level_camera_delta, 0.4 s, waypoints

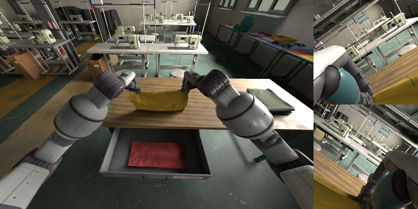R 172 380 522, -3 92 40, -6 -40 92, 0, tips 19 47 153, 30 59 154, 4 60 154. L -140 378 517, 2 91 41, -4 41 -91, 0, tips 20 -48 153, 30 -61 154, 4 -58 153. Base. Head 0 45. Camera 1472, 0 71 71, 100 0 0

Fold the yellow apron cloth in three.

R497441475510502500500t507538482i498477488m503490494 L496442483510504500500t506462482i499524488m503509494 B500500500
